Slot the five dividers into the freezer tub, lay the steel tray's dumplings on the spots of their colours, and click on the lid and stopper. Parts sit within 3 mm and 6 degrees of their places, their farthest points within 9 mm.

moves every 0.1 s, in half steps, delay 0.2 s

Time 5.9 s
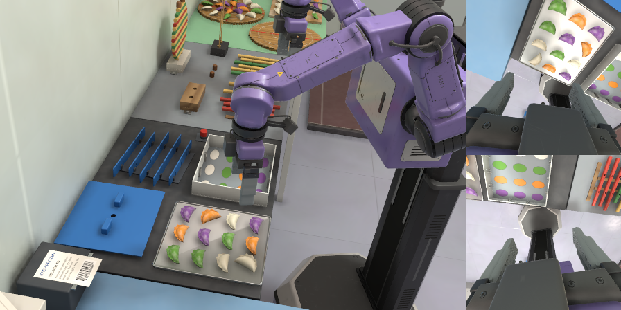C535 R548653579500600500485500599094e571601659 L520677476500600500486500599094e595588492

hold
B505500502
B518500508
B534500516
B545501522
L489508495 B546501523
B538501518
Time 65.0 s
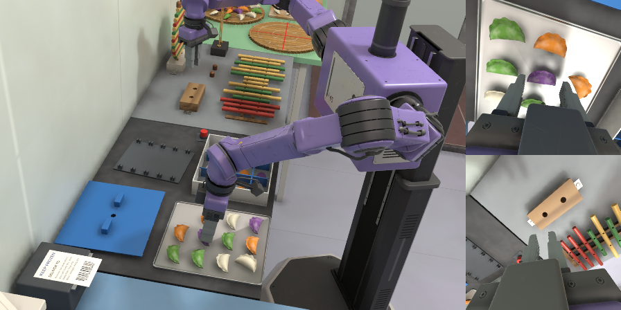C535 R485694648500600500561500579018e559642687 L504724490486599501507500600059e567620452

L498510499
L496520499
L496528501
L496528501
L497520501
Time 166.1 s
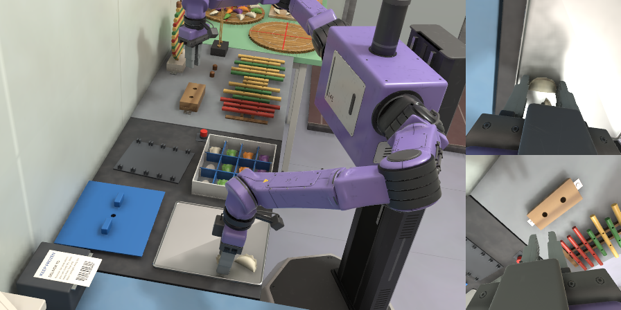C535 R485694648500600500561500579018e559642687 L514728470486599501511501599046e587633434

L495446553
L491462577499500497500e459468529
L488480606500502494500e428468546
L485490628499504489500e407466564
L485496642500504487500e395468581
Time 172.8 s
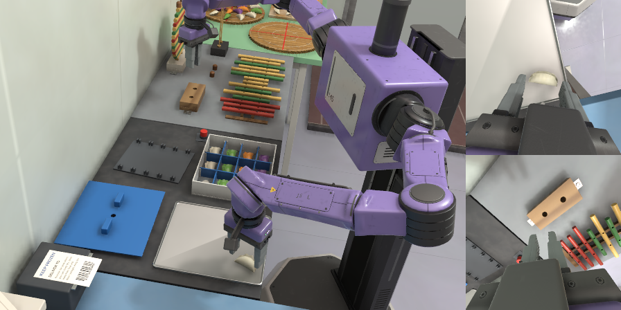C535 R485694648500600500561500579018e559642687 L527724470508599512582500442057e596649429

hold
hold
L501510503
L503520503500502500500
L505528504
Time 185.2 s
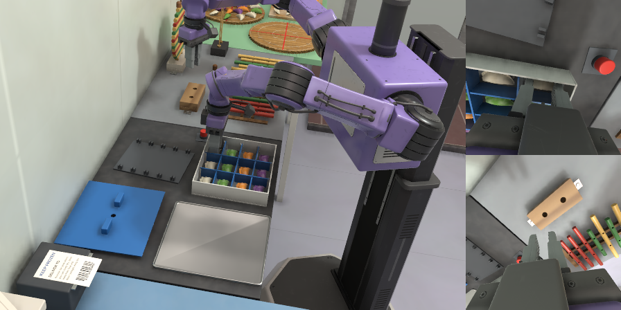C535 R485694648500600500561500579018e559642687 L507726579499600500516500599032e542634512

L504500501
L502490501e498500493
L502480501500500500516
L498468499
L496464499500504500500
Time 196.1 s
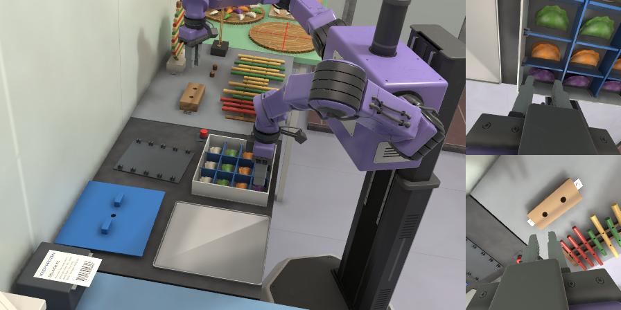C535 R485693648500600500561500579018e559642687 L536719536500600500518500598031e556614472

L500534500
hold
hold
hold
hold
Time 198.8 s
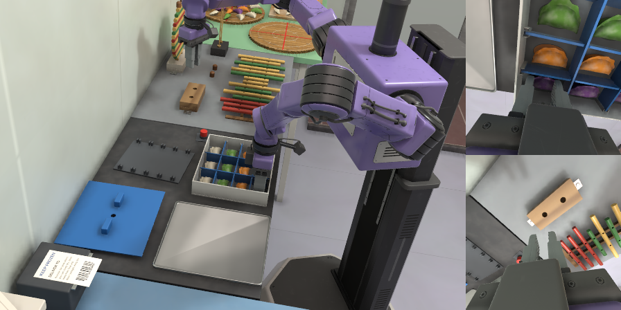C535 R485694648500600500561500579018e559642687 L537726535500600500515500599031e553616474

L499470502500502500500
L499464504500504500500
L499474504
hold
L498496499
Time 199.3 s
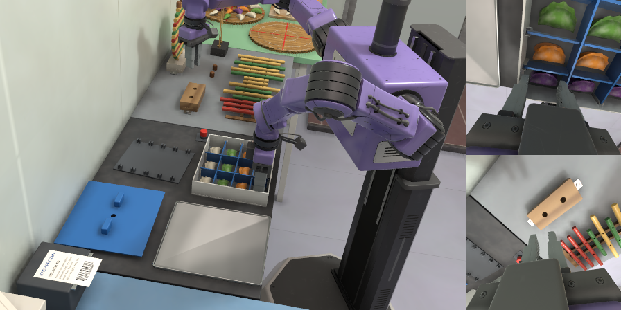C535 R485694648500600500561500579018e559642687 L537721535500600500516500599048e556613473

hold
hold
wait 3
L500482500e509494492
L500466500500504500500e515492486
L497460501504524499500e518498472
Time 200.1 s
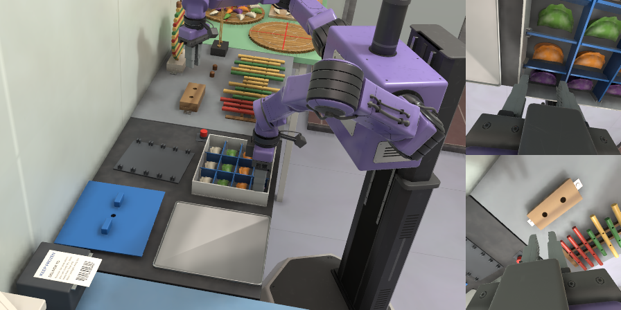C535 R485694648500600500561500579018e559642687 L537720535500600500516500599048e556613472

L497466503507548498521e511518459
L496478505512576496500e502540450
L496488505513596492500e496556448
L497494503515608488500e491564457
L497496501513612487500
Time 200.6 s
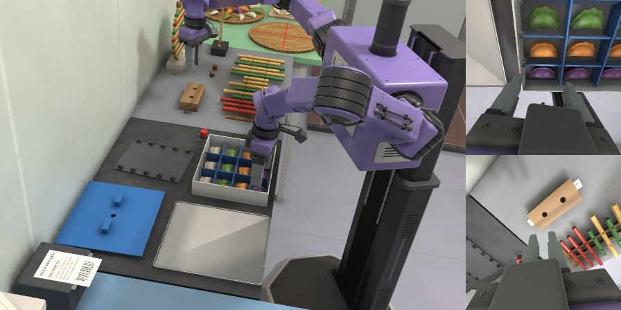C535 R485693648500600500561500579018e559642687 L536714536502600504544495590069e558617464

L499496502511614485500e480562483
L497498501509612484500
L498500499508606484500
L499502497503598484500e472540520
L499502497502578486500
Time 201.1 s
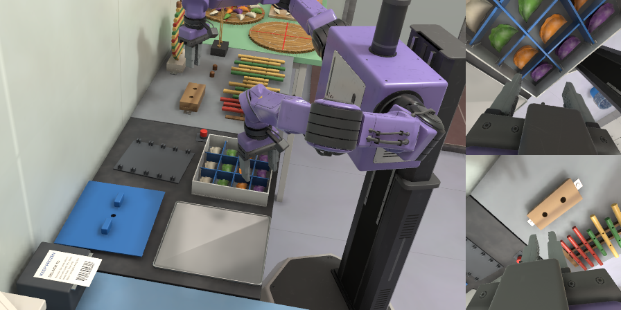C535 R485693648500600500561500579018e559642687 L536713536517598505594482530069e554629461

L501504498499556489500
L503516499500532494500
L507530498
L511544497
L514548496
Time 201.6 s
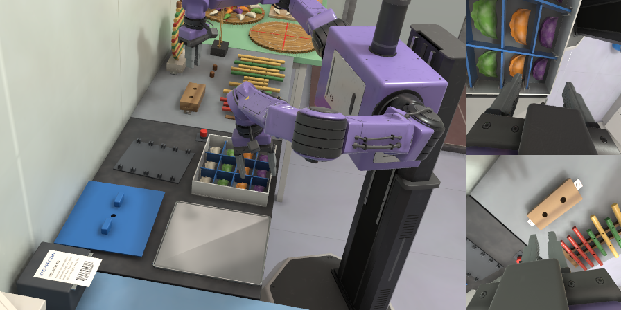C535 R485694648500600500561500579018e559642687 L536714536526596496595474485069e551634465

L513542498
L511534499
L506520500
L503510499
L501506498500502500500
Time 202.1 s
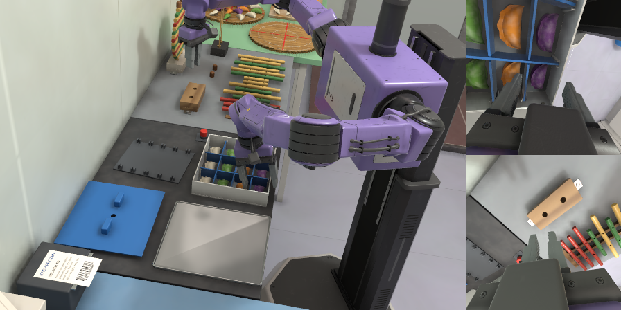C535 R485694648500600500561500579018e559642687 L538723536526597496595474484069e550638465

L497504497
L495502496500504500500
L496502494
hold
L497500497e501508496
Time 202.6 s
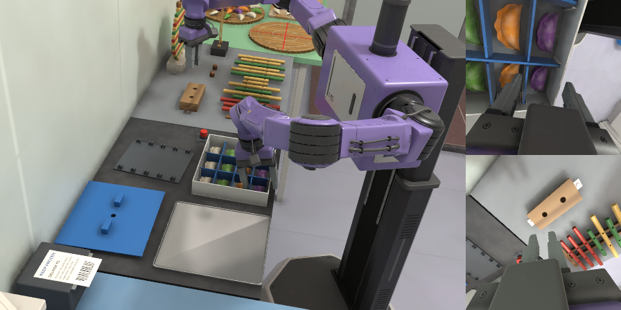C535 R485694648500600500561500579018e559642687 L538723535525597495595474483069e550638465

L499492497
L496480499
L491462501
L487448502
L484446503
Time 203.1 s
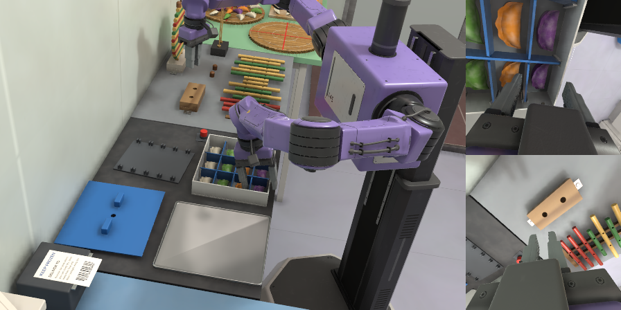C535 R485694648500600500561500579018e559642687 L537722535525597495595474483069e550637464

L487454502
L491470501
hold
hold
hold
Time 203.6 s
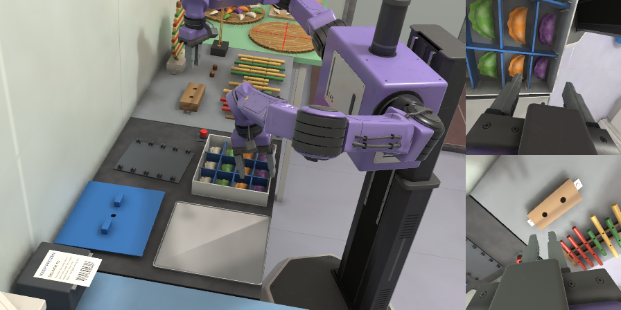C535 R485694648500600500561500579018e559642687 L535713535525597495595474483069e551632465

hold
L487504487500500500464e501512490
L472506470501498503500
L449512443501494504500
L431518421502490507500
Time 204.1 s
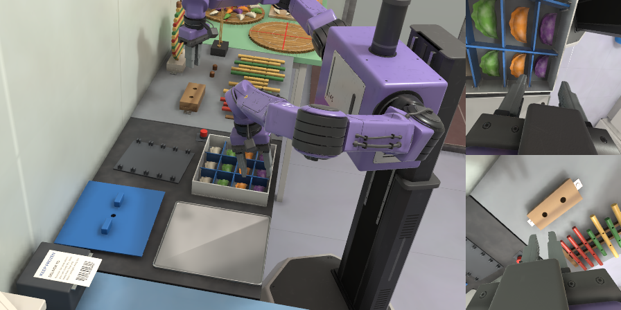C535 R485694648500600500561500579018e559642687 L533713534525597495595475483033e552633463

L414520402501486509500e528522452
L403520392501486511500e528526454
L398516386500484513500e526526460
L396512381500484513500e524520466
L396508381500482513500e520520473
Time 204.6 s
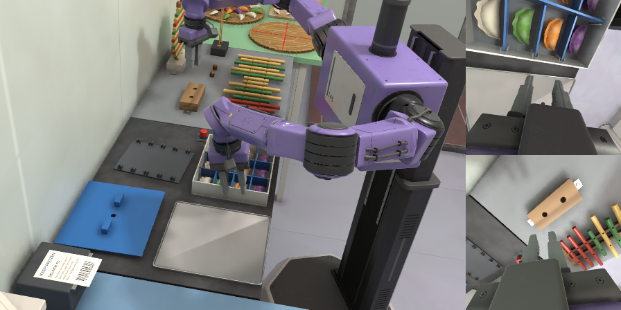C535 R485694648500600500561500579018e559642687 L515716515520598499598480491033e557637454

L396506381499482515500e513520481
L395506383499482515500e503524491
L394506381499482515500e499526496
L394506381498482514500
L395506383498482514500
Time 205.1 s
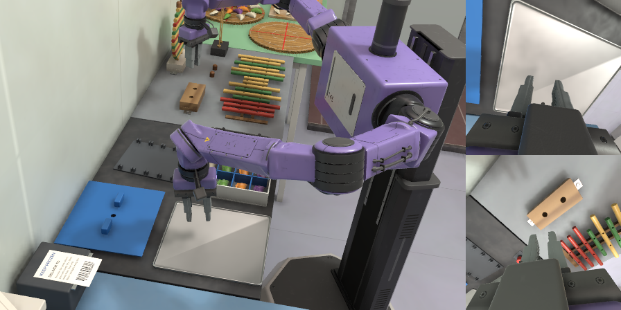C535 R485693648500600500561500579018e559642687 L494718490511599501599489504033e559642451

L400506389498482514500
L409504400498484514500
L427504421498488512500
L447502444497492509500
L468502468498494506500
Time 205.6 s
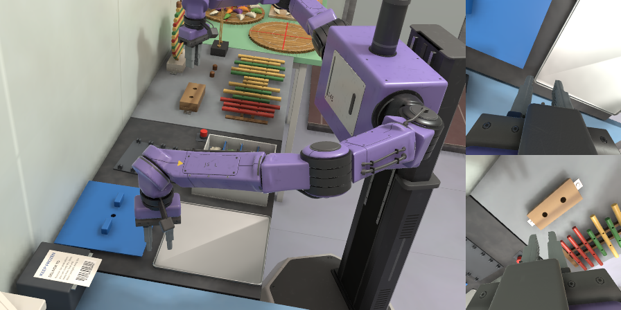C535 R485694648500600500561500579018e559642687 L474719468503600501599497516033e554647456

hold
L494498498
hold
hold
hold
B500500499
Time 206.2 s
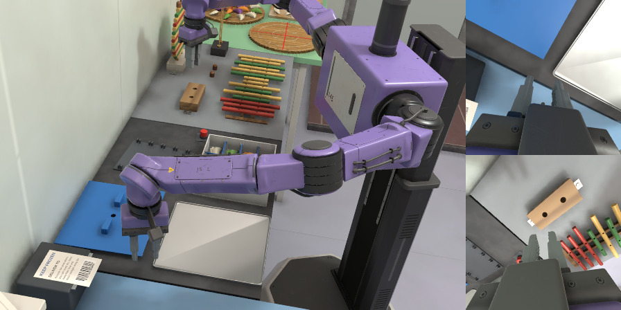C535 R485694648500600500561500579018e559642687 L470719464500600500598500518033e552648458

B500500490
B500500474
R501500503 L499500504 B500500455
B500500441
R502502507 L498498508500502500500 B500500433
B500500433
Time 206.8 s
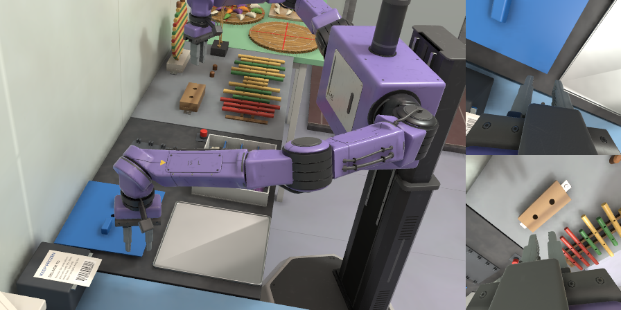C535 R493693659500600500568499573018e573642693 L462720476500600500600500510033e541648466

B500500440
B500500452
R500498496 L500502496 B499500468
R498498496 L500502496
R498498496 L502500494500498500500
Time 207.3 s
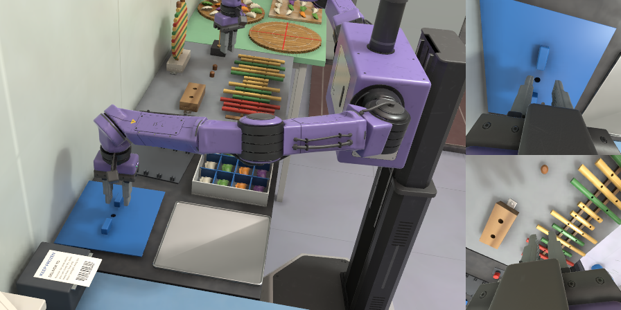C535 R516694683500600500582500557018e599642699 L447719512500600500599500488033e523648483

L502500494
hold
hold
hold
R500500500
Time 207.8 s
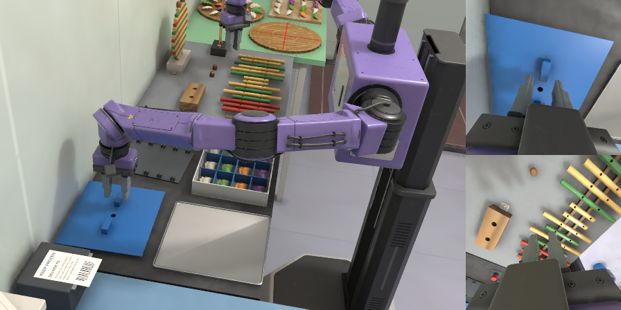C535 R517693684500600500582500557018e599642699 L447720512500600500599500488033e523648482

hold
hold
hold
L500502500500500500496
L500516504
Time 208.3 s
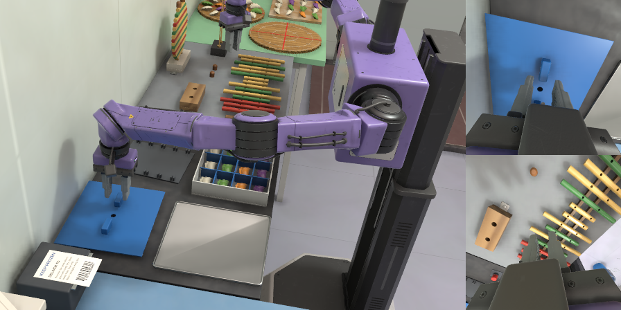C535 R517694684500600500582500557018e599642699 L447720512500600500599500488033e523648482

L500532506
L500544506
L500546502
L500532500
L502518500
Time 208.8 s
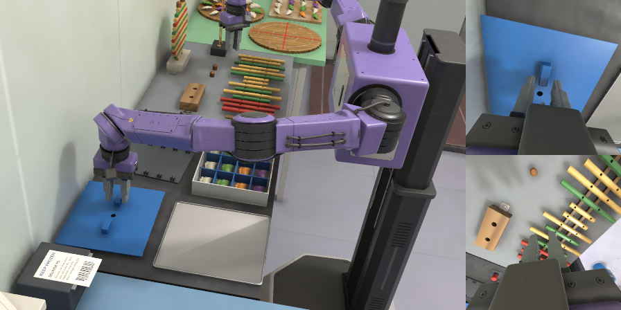C535 R517694684500600500582500557018e599642699 L447725513500600500599500488029e523651484

hold
L500500500500502502470
hold
hold
L500500500500500500500
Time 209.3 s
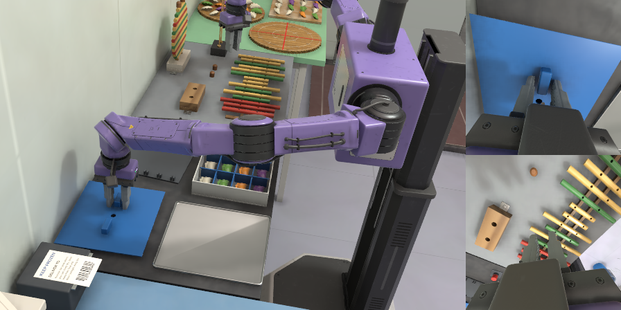C535 R517694684500600500582500557018e599642699 L447728513500600500599500487015e523652484

hold
hold
L500482500
L500464500
L500438500
L504426502
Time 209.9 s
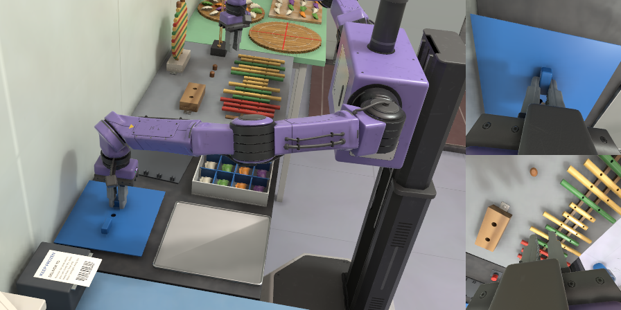C535 R517694684500600500582500557018e599642699 L447726513500600500599500487015e523651483

L514422508e510462478
L530430518e514462470
L554448533e518464460
L576466547e522462456
L597484561e524470454
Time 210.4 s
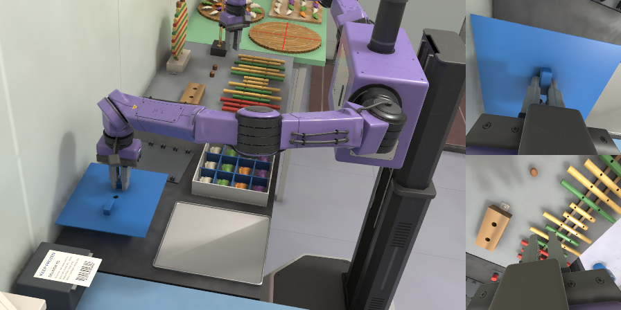C535 R517694684500600500582500557018e599642699 L451712516499600500599501487015e525643479

L613494573500502498500
L623500579
L627502581
L629504579500502498500
L629504579e506480498
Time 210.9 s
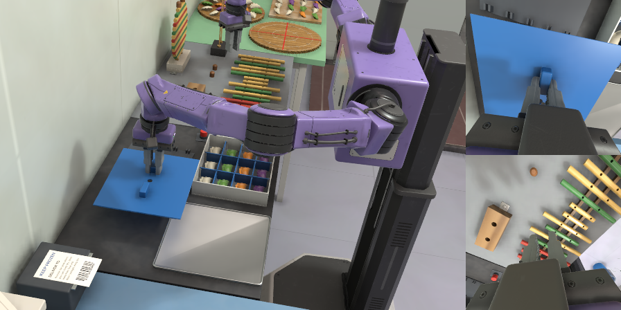C535 R517694684500600500582500557018e599642699 L473710530499600500599501486015e530636471

L629504579500504498500
L627504581
L619504577
L609504569e492480528
L585502553500502500500e492488526
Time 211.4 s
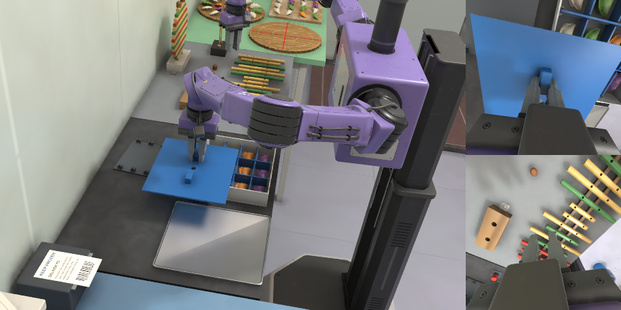C535 R517694684500600500582500557018e599642699 L499710547499600500599501485015e530631473

L562502539
L536502522
hold
hold
hold
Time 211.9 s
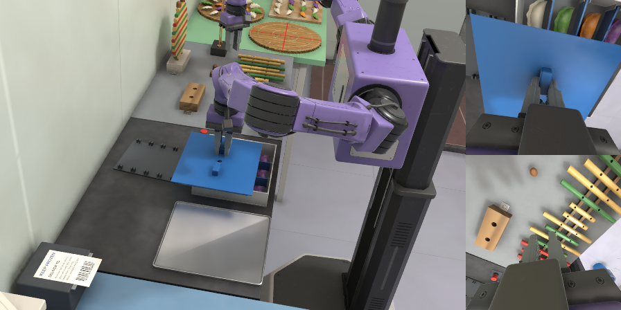C535 R517694684500600500582500557018e599642699 L511711555499600500599501484015e529629477

hold
L510502510
L524506522500500498500
L542510540
L553512553
L553514553
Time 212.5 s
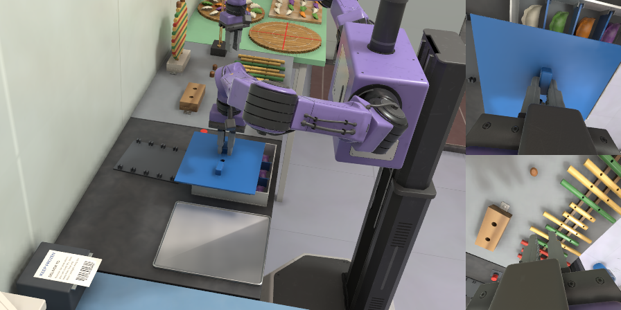C535 R517694684500600500582500557018e599642699 L515712558500600500599500484015e528629480

L546514544e486506542
L532516528e490510528
L520518516
L508522506
L502522502
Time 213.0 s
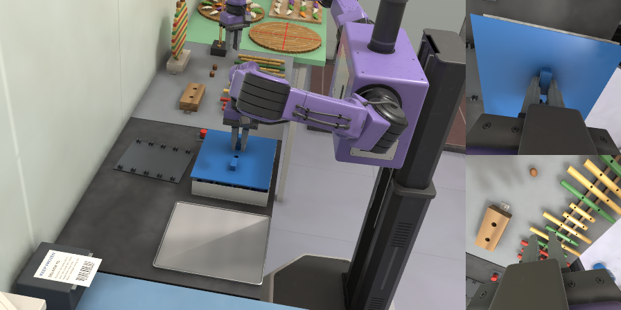C535 R517694684500600500582500557018e599642699 L523715566500600500599500484015e525629488

L500516500
hold
hold
L502500500
hold
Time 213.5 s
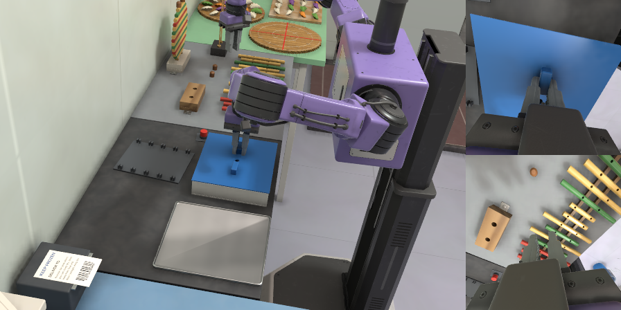C535 R517694684500600500582500557018e599642699 L523718566500600500599500484015e525630489

hold
L500502500
L500508500
L500512500
L500516500
L500522500
L500526500
L500530498
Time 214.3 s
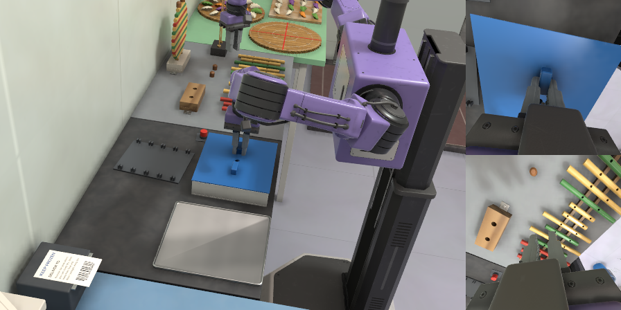C535 R517693684500600500582500557018e599642699 L523718566500600499599500484015e525630490

L502534500
L498500500
L500500500
hold
hold
